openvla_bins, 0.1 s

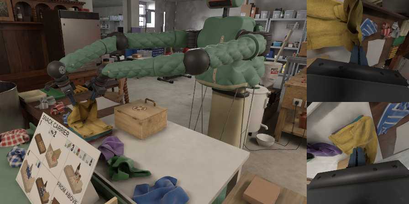R -442 6 1136, 19 80 57, -54 -40 74, 3. L -363 -23 1224, -48 68 55, -50 -73 46, 3. Camera 616, 2 -94 -35

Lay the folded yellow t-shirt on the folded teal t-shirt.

133 132 125 129 126 128 0 134 132 126 131 128 126 11
